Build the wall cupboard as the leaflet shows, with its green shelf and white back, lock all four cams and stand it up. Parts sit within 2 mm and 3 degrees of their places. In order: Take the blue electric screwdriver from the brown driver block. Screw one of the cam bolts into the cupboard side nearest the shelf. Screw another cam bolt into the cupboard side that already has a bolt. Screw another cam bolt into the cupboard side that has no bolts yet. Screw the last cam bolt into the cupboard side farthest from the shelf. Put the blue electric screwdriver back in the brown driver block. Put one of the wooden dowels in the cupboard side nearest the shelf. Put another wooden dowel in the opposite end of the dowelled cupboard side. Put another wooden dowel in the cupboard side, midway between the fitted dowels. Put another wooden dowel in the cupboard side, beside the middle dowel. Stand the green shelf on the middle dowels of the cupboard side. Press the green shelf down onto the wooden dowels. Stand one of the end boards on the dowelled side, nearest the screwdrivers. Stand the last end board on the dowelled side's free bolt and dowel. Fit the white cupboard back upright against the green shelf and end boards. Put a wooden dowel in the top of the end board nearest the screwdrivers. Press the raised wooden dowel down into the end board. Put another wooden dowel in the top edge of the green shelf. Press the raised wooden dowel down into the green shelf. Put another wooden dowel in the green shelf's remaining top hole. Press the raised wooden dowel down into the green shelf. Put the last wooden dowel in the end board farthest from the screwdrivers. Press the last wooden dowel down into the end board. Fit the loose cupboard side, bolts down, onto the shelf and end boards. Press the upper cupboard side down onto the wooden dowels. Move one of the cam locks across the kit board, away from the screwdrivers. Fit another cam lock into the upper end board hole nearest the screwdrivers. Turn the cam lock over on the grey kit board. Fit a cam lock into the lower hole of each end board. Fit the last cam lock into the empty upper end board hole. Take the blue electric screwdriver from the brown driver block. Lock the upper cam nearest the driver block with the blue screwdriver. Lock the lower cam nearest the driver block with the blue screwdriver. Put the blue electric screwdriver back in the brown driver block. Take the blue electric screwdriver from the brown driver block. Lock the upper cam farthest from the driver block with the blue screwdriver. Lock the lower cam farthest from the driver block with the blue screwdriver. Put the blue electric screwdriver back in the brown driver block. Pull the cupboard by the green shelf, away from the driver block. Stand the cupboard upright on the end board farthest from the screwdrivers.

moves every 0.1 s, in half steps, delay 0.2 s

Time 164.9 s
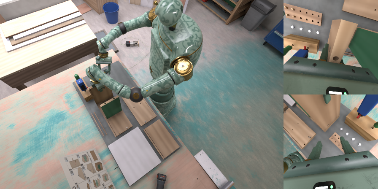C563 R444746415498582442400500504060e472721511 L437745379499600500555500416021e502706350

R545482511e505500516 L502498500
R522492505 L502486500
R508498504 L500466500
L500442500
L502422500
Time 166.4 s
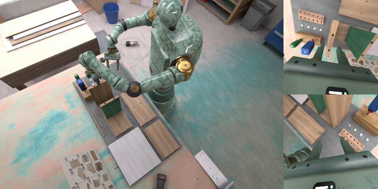C563 R458740419498582442400500503060e474719518 L437716379499600500555500416040e499685349

B499504502
B497512504
B495521507
B493529510
B491536512
B490542514
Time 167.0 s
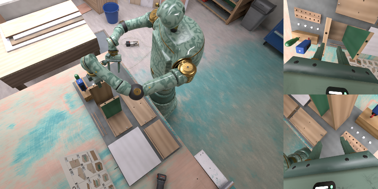C563 R461740412499582442400500502060e475719512 L441716372500600499556500417040e502685344

B488547516
B487551518
B486553519
B486554519
B487553518
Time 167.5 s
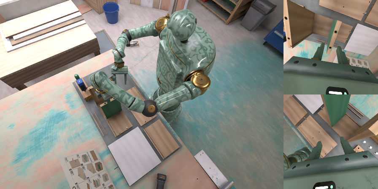C563 R474740389502582442400500497060e483719487 L456716347500600499560500420040e519685320

B488550517
B488547516
B489541514
B491535512
B494527509
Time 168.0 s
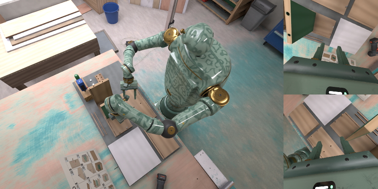C563 R494740356506582443400500490060e495719458 L479716313499600500566500425040e541685294

B496519506
R498500502 B498510503
hold
hold
hold
